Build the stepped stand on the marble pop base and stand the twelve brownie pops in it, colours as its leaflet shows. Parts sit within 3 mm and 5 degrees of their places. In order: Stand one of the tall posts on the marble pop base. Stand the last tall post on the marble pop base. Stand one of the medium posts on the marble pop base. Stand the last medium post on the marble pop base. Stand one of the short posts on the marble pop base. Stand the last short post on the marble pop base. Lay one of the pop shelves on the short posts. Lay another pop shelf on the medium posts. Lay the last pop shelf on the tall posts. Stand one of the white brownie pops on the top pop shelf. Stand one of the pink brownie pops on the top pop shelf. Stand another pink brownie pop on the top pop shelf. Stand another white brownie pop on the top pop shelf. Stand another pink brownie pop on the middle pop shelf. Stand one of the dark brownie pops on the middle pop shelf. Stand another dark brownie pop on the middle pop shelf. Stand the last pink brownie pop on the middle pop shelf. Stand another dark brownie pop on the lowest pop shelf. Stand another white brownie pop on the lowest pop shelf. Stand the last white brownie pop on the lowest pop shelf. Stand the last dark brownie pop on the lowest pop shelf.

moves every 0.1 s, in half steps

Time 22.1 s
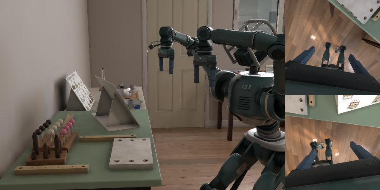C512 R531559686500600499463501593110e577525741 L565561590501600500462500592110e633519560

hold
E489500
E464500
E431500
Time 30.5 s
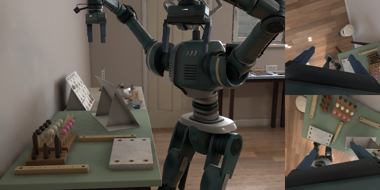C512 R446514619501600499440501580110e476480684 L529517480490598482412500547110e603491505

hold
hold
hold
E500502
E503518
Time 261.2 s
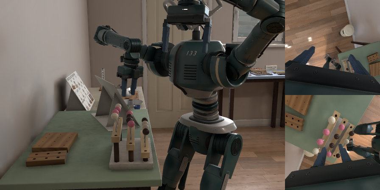C512 R481571588489599510573501568040e451507648 L529517480490598482412500547110e603492504

R434536410486490484500
R439538417486490486500
R453538435490492488500
R468536455491494493500
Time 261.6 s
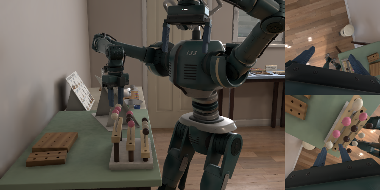C512 R470578572499600502569499572040e448516644 L529517480490598482412500547110e603491504

R483524477
hold
hold
hold
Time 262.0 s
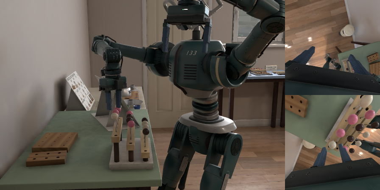C512 R469580570499600500568500573040e447518643 L529517480490598482411500547110e603491504

R500522498500500498500
R500544498
R500556498
R500550498
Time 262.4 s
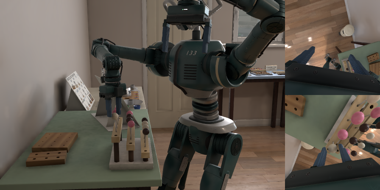C512 R469588570500600500568500573040e447522642 L529517480490598482411500547110e603491504

R502530500
hold
R500500500
R498500500500500502497
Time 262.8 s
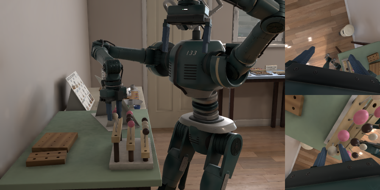C512 R469591570500600500568500573040e446524641 L529517480490598482412500547110e603491504

hold
R500500500500500500497
hold
R500500500500500500497
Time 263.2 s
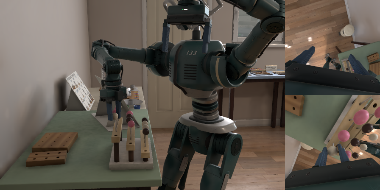C512 R469592570500600500568500573031e446524641 L529517480490598482412500547110e603491504

hold
R500500500500500500497
hold
hold
R502498500502500502500
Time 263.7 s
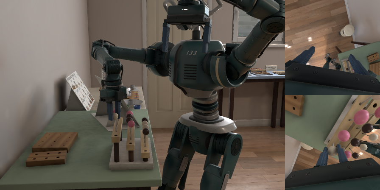C512 R469592570500600500568500573029e446524641 L529517480490598482412500547110e603491504

R502496498503500505500
R505494497505500507500
R505492495505500507500
R505490497505500507500
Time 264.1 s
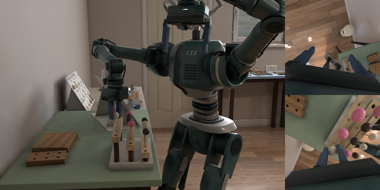C512 R470590569495600503568501573029e447522638 L529517480490598482411500547110e603491504

R502488498503500505500
R502484498
R502480500
R500476500
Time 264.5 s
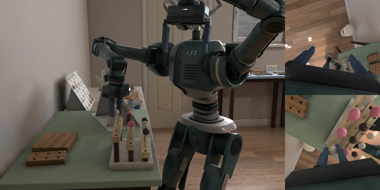C512 R470587569493600505568501573029e448520637 L529517480490598482412500547110e603491504

R500476500
R500482500
R500488500e504488499
hold
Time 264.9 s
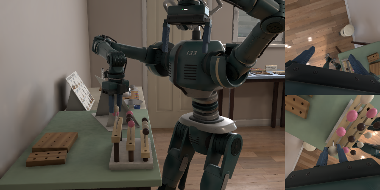C512 R470583569494600504568501573029e449518637 L529517480490598482411500547110e603492504

hold
hold
R500508500
R500514498
R500518500
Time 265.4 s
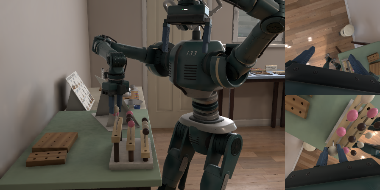C512 R470585569494600505568501573029e449518637 L529517480490598482411500547110e603492504

R498518502
R498516502
R500512502
R500508500
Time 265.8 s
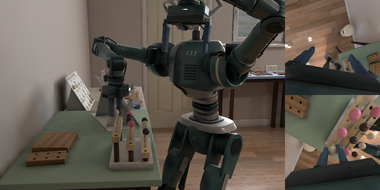C512 R470588569494600504568501573029e448520637 L529517480490598482412500547110e603492504

hold
hold
hold
R504504503498500502500
R505510505497500504500
